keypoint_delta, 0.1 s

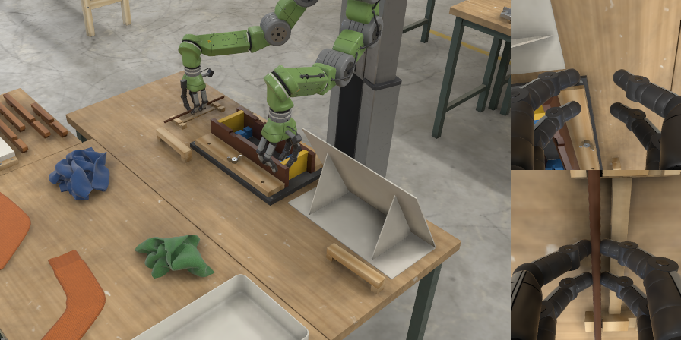R -220 1252 2058, 0 100 0, 66 0 -75, 4, tips 19 -10 147, 18 10 146, -18 10 147, -18 -10 146. L 71 1053 1441, 0 100 0, -85 0 -53, 30, tips 19 23 146, 18 -23 146, -18 -23 147, -18 23 146. Base. Camera 1273, 0 60 80, 100 -1 0

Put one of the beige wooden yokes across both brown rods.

R501491498502500496496500503t500513494i500482491m500480490r500518491 L506503494500500500500500501t500500500i500500500m500500500r500500500 B500500500
